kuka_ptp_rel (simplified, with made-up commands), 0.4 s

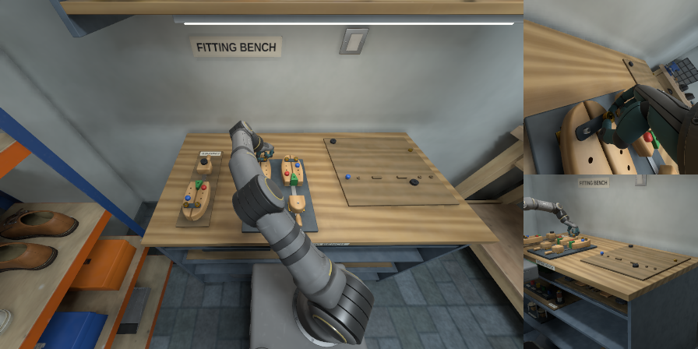R joints -52 57 -49 63 3 66 82, 585 144 60, 0 1 -100, 47 -88 -1, 6, tips 14 25 90, 15 50 93, 5 37 53. Torso joints 473. Base. Head 0 49. Camera 17 160 622, 65 0 -76, 0 -100 0

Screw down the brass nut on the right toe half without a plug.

PTP_REL {A1 1.07, A2 1.33, A3 0.01, A4 -2.74, A5 0.70, A6 2.99, A7 2.43}
GRIP(0.0)
